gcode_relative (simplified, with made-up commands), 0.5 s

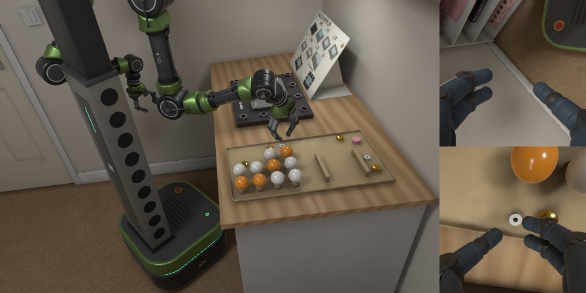R 318 -516 864, 0 1 -100, -94 35 0, 22, tips 0 -20 145, 12 19 146, -12 19 146. L 163 220 790, 39 0 -92, -92 0 -39, 46, tips 0 32 145, 12 -31 147, -12 -30 147. Base. Camera -439 -1171 1594, 46 65 -61, 75 -65 -12

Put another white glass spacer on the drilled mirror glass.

T1 G91 G1 X1.1 Y0.3 Z-1.1 A0.0 B0.0 C0.0 S22.7
T2 G91 G1 X0.0 Y0.0 Z0.0 A0.0 B0.0 C0.0 S45.7
